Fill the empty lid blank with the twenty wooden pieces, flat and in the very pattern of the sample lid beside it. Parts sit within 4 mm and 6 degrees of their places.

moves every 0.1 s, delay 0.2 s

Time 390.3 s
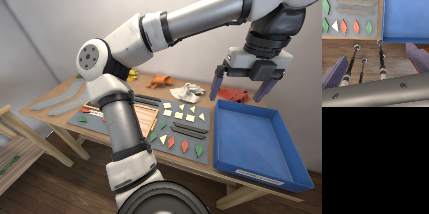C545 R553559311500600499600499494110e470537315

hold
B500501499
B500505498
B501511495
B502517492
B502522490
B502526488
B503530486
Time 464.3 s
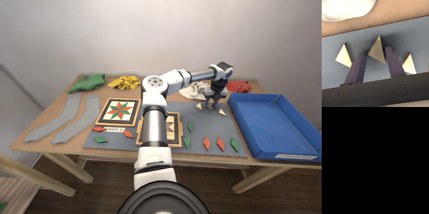C545 R575632379501600500600499498037e497570332

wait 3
R500500500500500500497
hold
hold
R500490500
R498480500500498500500
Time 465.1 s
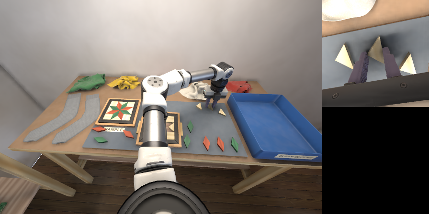C545 R575632379501600500600499498028e497570332

R489479497500491500500
R478485493500483500500
R464493488500475500500
R454497485500471500500
R447499483500469500500
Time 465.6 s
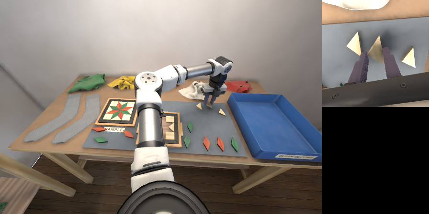C545 R566625376500600501598499520028e487565330

R444499482499469500500
R442500481499469500500e447487475
R442500481499469500500
R442500481500469500500
R443500481499470500500
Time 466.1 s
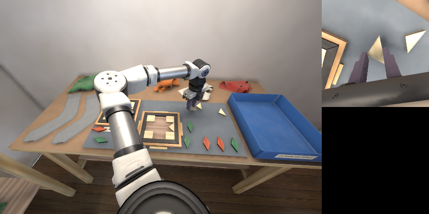C545 R534625366500600501569499573028e460559320

R444500482499470500500
R447500483499470500500
R454502485500471500500
R462504487500474500500
R475507491499480500500
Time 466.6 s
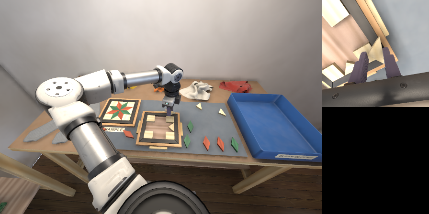C545 R507625357500600501522499598028e439554302

R485507495499488500500
R494505498500494500500
hold
hold
hold
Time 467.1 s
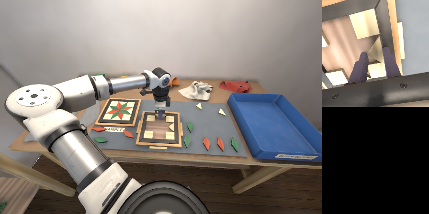C545 R502628355500600501505499600028e434554296

R500502501
R500503501500500501500
R500504501
R500504500
R500505501
R500505502
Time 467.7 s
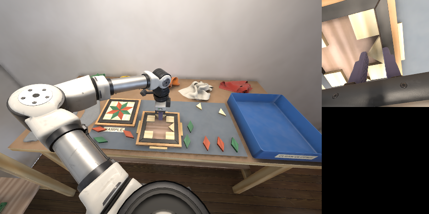C545 R502629356499600501506499600028e435554297

hold
R500501500500500500505
R500500500
hold
hold
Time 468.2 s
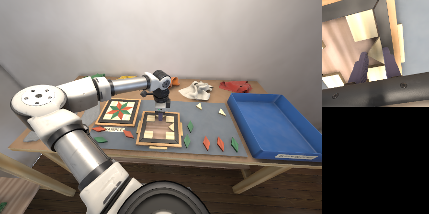C545 R502630356499600501506499600028e435555297

hold
hold
R503493500
R507485501500501500504
R515483502500506500500
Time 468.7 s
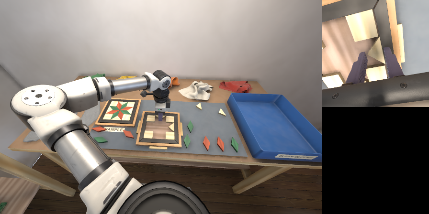C545 R502630356499600501506499600033e435555297

R523487503500513500500
R535493505500519500500
R546497506500522500500
R554500507500523500500
R556501507500524500500
